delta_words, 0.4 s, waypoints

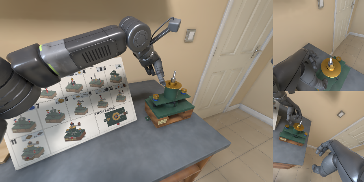R 320 64 188, 0 100 0, -1 0 100, 36, tips 15 21 124, 23 72 125, 6 72 126, -10 40 66, -21 39 60. L 110 177 389, 44 90 -8, -17 0 -99, 55, tips 18 -5 122, 18 -95 124, 5 -55 108, -10 -40 66, -21 -39 59. Base. Head 0 17. Camera 367, 0 52 86, 100 0 0

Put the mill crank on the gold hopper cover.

R right 0 close 1t500500500r500500499l501500500 L right 0 open 41t497517501i506489500m502449517r500500500l500500500 B500500500 E500501
